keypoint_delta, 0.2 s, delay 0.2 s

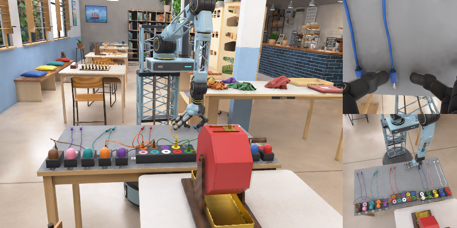R 165 604 1619, -5 99 16, -98 -2 -18, 39, tips 0 -33 158, 30 123 158, 0 30 160, -30 125 157. Base. Camera 614, 1 31 95, 100 -4 0

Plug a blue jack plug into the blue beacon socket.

R506505501485499496516500502t500507500i500502499m500491500r500500500
